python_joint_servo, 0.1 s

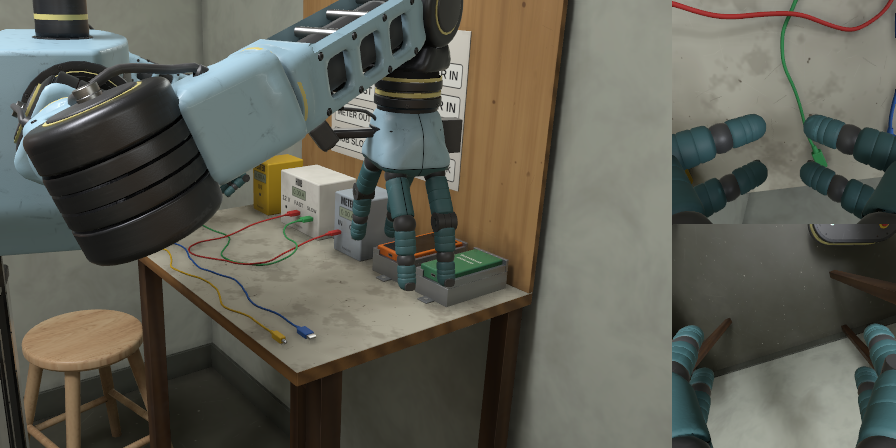R joints 154 85 -131 122 -74 107 128, 353 -352 283, 0 0 -100, 0 100 0, 112, tips 19 -66 131, 19 66 131, -19 66 131, -19 -66 131. L joints 69 106 -90 98 96 -69 0, 307 566 69, 1 -5 -100, -99 -16 0, 22, tips 19 19 109, 19 -19 109, -19 -19 109, -19 19 109. Torso joints 670. Base. Camera 102 -947 520, 29 90 -32, 96 -29 2
right.servo_j([2.684, 1.487, -2.288, 2.134, -1.286, 1.859, 2.227])
right.gripper.move(0.112)
right.move_thumb(0.019, -0.066, 0.131)
right.move_index(0.019, 0.066, 0.131)
right.move_middle(-0.019, 0.066, 0.131)
right.move_ring(-0.019, -0.066, 0.131)
left.servo_j([1.210, 1.847, -1.573, 1.713, 1.673, -1.206, 0.001])
left.gripper.move(0.022)
left.move_thumb(0.019, 0.019, 0.109)
left.move_index(0.019, -0.019, 0.109)
left.move_middle(-0.019, -0.019, 0.109)
left.move_ring(-0.019, 0.019, 0.109)
torso.move(0.670)
base.move(0.000, 0.000, 0.000)

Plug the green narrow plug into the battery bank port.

right.servo_j([2.684, 1.486, -2.288, 2.133, -1.286, 1.859, 2.228])
left.servo_j([1.180, 1.900, -1.628, 1.656, 1.720, -1.123, 0.186])
left.move_thumb(0.019, 0.020, 0.109)
